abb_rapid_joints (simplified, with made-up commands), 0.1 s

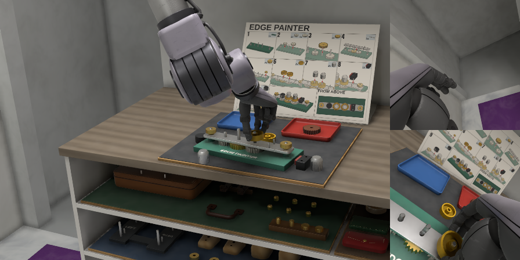R joints -25 25 102 -4 -47 48, 337 -444 77, 0 1 -100, 87 -48 0, 37, tips 15 20 125, 23 73 125, 5 73 125, -12 43 56, -28 40 51. L joints 22 23 85 23 -70 -2, 592 425 230, 0 0 -100, -100 0 0, 96, tips 15 12 123, 26 -105 124, 5 -106 125, -16 -106 122, -40 -102 103. Torso joints 623. Base. Camera -985 -478 599, 92 13 -36, 11 -99 -7
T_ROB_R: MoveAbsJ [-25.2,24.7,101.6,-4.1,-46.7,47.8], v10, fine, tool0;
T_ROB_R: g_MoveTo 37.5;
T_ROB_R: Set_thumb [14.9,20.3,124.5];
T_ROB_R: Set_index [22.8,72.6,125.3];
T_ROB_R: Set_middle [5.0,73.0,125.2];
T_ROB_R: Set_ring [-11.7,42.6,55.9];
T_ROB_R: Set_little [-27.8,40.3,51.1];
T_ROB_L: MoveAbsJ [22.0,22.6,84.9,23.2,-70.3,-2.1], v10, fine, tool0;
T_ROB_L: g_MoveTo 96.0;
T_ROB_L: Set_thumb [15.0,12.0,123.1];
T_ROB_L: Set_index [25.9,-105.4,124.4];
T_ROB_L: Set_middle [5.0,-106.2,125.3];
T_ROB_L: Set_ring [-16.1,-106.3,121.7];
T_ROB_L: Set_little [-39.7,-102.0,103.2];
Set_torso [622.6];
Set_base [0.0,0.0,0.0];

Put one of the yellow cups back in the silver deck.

T_ROB_R: MoveAbsJ [-24.6,23.8,99.7,-4.7,-45.3,47.5], v80, fine, tool0;
T_ROB_R: g_MoveTo 22.5;
T_ROB_R: Set_thumb [14.9,30.3,122.6];
T_ROB_R: Set_index [22.8,68.6,124.3];
T_ROB_R: Set_middle [5.0,68.0,124.2];
T_ROB_R: Set_ring [-11.6,42.3,56.2];
T_ROB_R: Set_little [-27.5,40.1,51.1];
Set_base [0.0,-0.1,0.0];
